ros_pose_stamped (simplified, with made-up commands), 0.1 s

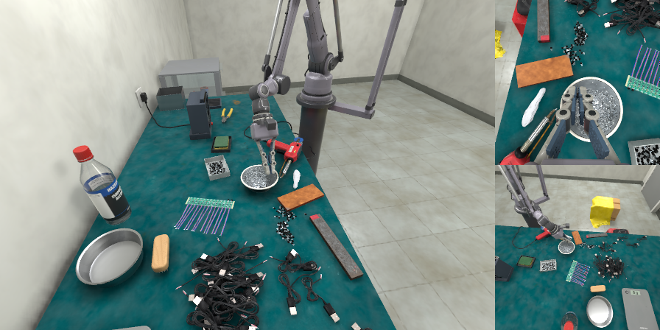R 467 79 835, 35 43 -83, 77 -63 0, 2. Camera 934 398 1282, -60 -52 -61, -63 77 -4
pose: {position: {x: 0.4666, y: 0.0790, z: 0.8353}, orientation: {x: -0.865, y: -0.409, z: -0.263, w: 0.125}}
gripper: {position: 0.0024}

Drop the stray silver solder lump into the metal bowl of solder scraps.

pose: {position: {x: 0.4773, y: 0.0568, z: 0.8133}, orientation: {x: -0.888, y: -0.355, z: -0.270, w: 0.109}}
gripper: {position: 0.0000}
